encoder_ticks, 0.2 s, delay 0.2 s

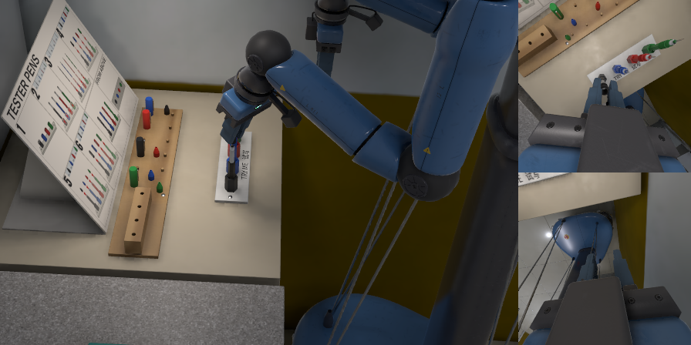R joints 8 -32 141 0 -107 -8, 233 -236 1006, 1 0 -100, 0 -100 0, 30. L joints -32 -4 117 3 -94 -9, 408 -7 1010, 26 -23 -94, -66 -75 0, 14. Torso joints 828. Base. Camera 358 1171 1943, 0 -75 -66, -100 -4 5
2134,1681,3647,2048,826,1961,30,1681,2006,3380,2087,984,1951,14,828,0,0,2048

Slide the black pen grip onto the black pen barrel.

2134,1681,3646,2048,826,1961,30,1681,2001,3364,2086,1006,1950,0,828,0,0,2048
